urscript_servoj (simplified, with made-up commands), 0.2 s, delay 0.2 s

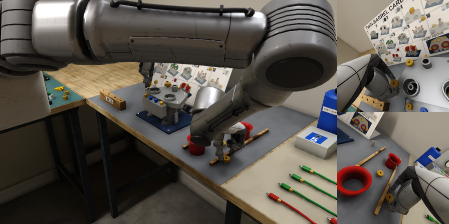R joints 71 71 -118 123 6 -50 114, 550 -288 31, 0 0 -100, 100 0 0, 22, tips 14 24 134, 17 77 136, 7 47 80, -11 43 71. L joints 86 48 -103 126 50 -91 138, 585 144 134, -1 2 -100, -82 -58 0, 9, tips 16 -32 133, 17 -67 135, 7 -48 68, -11 -46 60. Torso joints 768. Base. Camera -51 -726 537, 58 68 -45, 76 -65 -2
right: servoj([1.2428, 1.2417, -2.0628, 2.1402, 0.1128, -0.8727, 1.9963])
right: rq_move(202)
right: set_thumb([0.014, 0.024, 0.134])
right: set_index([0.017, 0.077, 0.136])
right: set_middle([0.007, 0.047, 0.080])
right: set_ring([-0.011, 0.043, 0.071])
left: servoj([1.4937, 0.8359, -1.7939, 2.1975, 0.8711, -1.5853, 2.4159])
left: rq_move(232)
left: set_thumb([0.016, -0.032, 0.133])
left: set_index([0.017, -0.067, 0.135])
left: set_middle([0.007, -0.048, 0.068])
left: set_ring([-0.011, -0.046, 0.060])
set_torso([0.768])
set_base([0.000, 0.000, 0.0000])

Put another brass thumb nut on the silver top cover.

right: servoj([1.2083, 1.2247, -2.0528, 2.1161, 0.0862, -0.8720, 2.0096])
right: set_thumb([0.015, 0.025, 0.135])
left: servoj([1.4822, 0.8260, -1.8005, 2.1865, 0.8590, -1.5860, 2.4185])
left: rq_move(255)
left: set_thumb([0.016, -0.048, 0.129])
left: set_index([0.018, -0.052, 0.129])
set_base([0.000, 0.000, -0.0002])
